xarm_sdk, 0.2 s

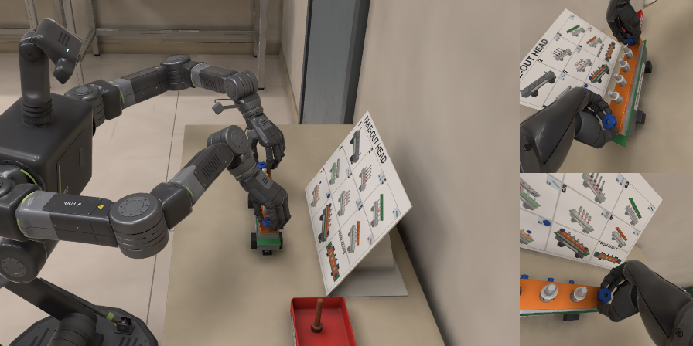R 593 -2 935, 0 0 -100, 97 -24 0, 25, tips 13 26 124, 22 66 125, 3 67 125, -13 62 121, -28 64 110. L 543 234 935, 0 0 -100, -80 60 0, 24, tips 18 -27 124, 21 -67 125, 3 -65 125, -13 -61 121, -28 -64 109. Base. Camera 689 -1034 1773, -10 82 -56, 99 14 3
right.set_servo_cartesian([593.3, -2.0, 934.5, -179.9, -0.2, 76.1])
right.set_gripper_position(222)
right.move_thumb(12.8, 26.1, 124.4)
right.move_index(21.8, 65.7, 125.3)
right.move_middle(3.5, 66.7, 125.3)
right.move_ring(-12.6, 61.6, 121.3)
right.move_little(-27.5, 63.9, 109.6)
left.set_servo_cartesian([543.2, 233.8, 934.9, -179.9, -0.2, -126.7])
left.set_gripper_position(215)
left.move_thumb(18.2, -26.8, 124.4)
left.move_index(21.5, -66.9, 125.3)
left.move_middle(3.3, -65.1, 125.2)
left.move_ring(-12.5, -61.3, 121.3)
left.move_little(-27.5, -63.5, 109.2)
base.move(0.0, 0.0, 0.0)

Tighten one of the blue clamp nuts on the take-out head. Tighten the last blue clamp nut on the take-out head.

right.set_servo_cartesian([593.6, -3.1, 936.2, -179.9, -0.2, 75.7])
right.set_gripper_position(242)
right.move_thumb(13.5, 25.2, 124.4)
right.move_index(21.7, 67.7, 125.3)
right.move_middle(3.5, 69.2, 125.3)
right.move_ring(-12.6, 64.1, 121.3)
right.move_little(-27.5, 66.4, 109.6)
left.set_servo_cartesian([543.4, 233.4, 936.4, -179.9, -0.2, -127.0])
left.set_gripper_position(232)
left.move_thumb(17.0, -25.8, 124.4)
left.move_index(21.4, -67.6, 125.1)
left.move_middle(3.4, -66.3, 125.0)
left.move_ring(-12.5, -63.9, 121.3)
left.move_little(-27.6, -66.1, 109.2)
base.move(-0.2, -0.1, 0.0)
